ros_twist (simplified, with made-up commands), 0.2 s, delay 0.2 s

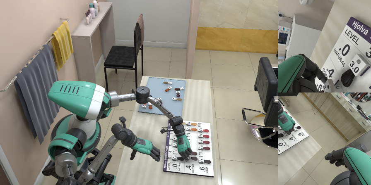R 502 -206 1171, 1 1 -100, 92 38 1, 96, tips 15 -12 123, 21 106 124, 4 106 125, -13 107 122, -28 104 102. L 681 86 889, 49 6 -87, -12 99 0, 11, tips 15 -28 124, 15 -64 125, 7 -45 63, -10 -43 56, -22 -42 51. Base. Camera 735 -1010 2191, -24 76 -61, 96 28 -2

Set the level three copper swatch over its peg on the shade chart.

right_twist: {linear: {x: 0.000, y: 0.000, z: 0.000}, angular: {x: 0.00, y: 0.00, z: 0.00}}
right_gripper: {position: 0.096}
right_thumb: {thumb_x: 0.000, thumb_y: 0.000, thumb_z: 0.000}
right_index: {index_x: 0.000, index_y: 0.000, index_z: 0.000}
right_middle: {middle_x: 0.000, middle_y: 0.000, middle_z: 0.000}
right_ring: {ring_x: 0.000, ring_y: 0.000, ring_z: 0.000}
right_little: {little_x: 0.000, little_y: 0.000, little_z: 0.000}
left_twist: {linear: {x: 0.001, y: 0.009, z: -0.027}, angular: {x: 0.03, y: -0.14, z: 0.15}}
left_gripper: {position: 0.000}
left_thumb: {thumb_x: 0.000, thumb_y: 0.000, thumb_z: 0.000}
left_index: {index_x: 0.000, index_y: 0.000, index_z: 0.000}
left_middle: {middle_x: 0.000, middle_y: 0.000, middle_z: 0.000}
left_ring: {ring_x: 0.000, ring_y: 0.000, ring_z: 0.000}
left_little: {little_x: 0.000, little_y: 0.000, little_z: 0.000}
cmd_vel: {linear: {x: 0.000, y: 0.000}, angular: {z: 0.00}}
